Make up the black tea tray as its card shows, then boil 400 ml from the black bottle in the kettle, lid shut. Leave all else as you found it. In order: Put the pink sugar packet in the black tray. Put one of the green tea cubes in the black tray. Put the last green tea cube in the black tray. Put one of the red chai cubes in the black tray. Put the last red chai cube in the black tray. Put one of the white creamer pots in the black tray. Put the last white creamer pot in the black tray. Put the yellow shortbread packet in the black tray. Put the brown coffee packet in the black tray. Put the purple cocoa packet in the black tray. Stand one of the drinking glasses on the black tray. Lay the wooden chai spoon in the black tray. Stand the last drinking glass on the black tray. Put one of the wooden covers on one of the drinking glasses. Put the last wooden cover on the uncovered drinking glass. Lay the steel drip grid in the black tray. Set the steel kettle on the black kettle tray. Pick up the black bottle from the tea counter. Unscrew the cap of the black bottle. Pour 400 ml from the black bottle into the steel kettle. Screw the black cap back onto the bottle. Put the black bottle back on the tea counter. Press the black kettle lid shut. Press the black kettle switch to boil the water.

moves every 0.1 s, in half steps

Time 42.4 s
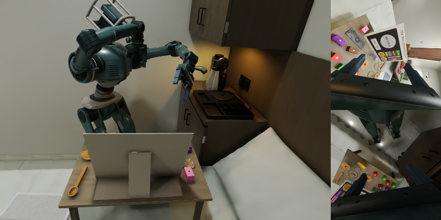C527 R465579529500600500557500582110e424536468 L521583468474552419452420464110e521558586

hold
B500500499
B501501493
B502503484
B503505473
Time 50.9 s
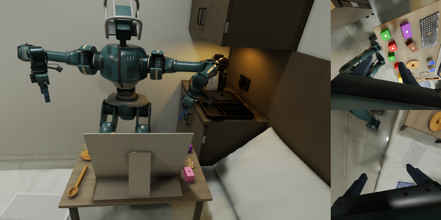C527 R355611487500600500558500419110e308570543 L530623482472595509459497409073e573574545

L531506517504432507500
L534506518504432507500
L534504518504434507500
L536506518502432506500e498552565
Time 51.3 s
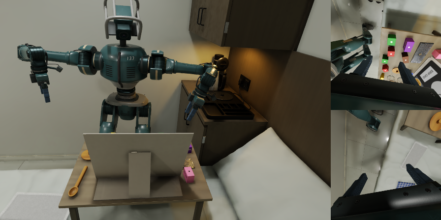C527 R355611487500600500558500419110e308570543 L538624485465593496508498400073e574583559

L537506515500434506500
L535504514500440506500
L531504515502448506500
L521504511501462504500
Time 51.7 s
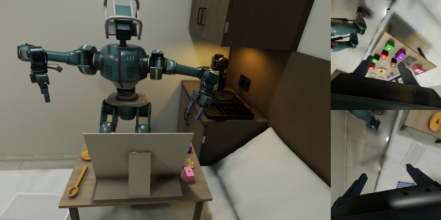C527 R355611487500600500558500419110e308570543 L545625488465592481548500412073e573592571

L514502507501476502500
hold
hold
L500502500500500500500
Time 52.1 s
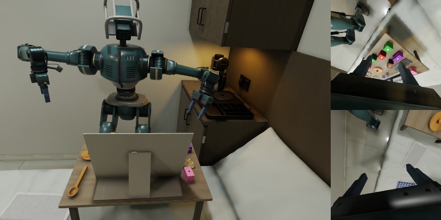C527 R355611487500600500558500419110e308570543 L546625489466591478554500416073e572594574

hold
L500500500
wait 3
B500500496
B500500484
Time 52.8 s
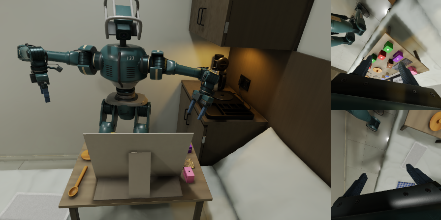C527 R354611487500600500558500418110e308570544 L546626488466591478554500416073e572594573

B500500468
B500500452
B499501439
B499501432
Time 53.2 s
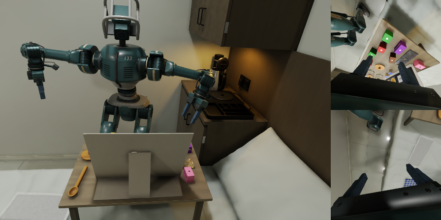C527 R344611499500600500547500412110e305570560 L534626476463591483542500409073e571594557

B500501430
B500500434
B500500442
B500500454
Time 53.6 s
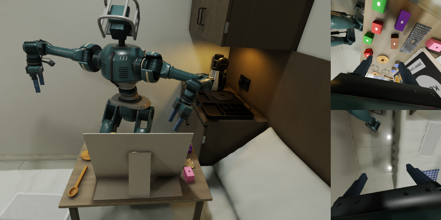C527 R331611518500600500529500404110e305570587 L513626460461592490524500403073e565594532

B500501470
B500501487
hold
hold
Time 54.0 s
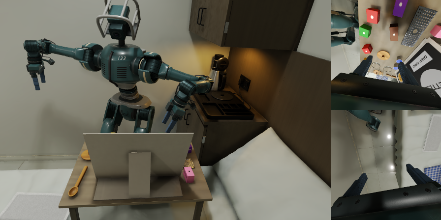C527 R329611524500600500524500403110e306570594 L507626456460591492519500402073e563594525

hold
R500500500
hold
hold
L507500488
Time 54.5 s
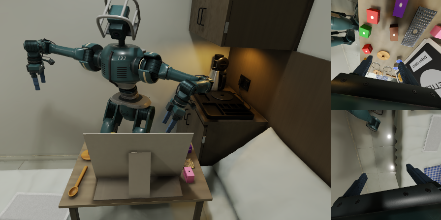C527 R329611524500600500524500403110e306570594 L508626456460591492519500402073e563594525

L516500473
L530500451
L542500431
L546500422
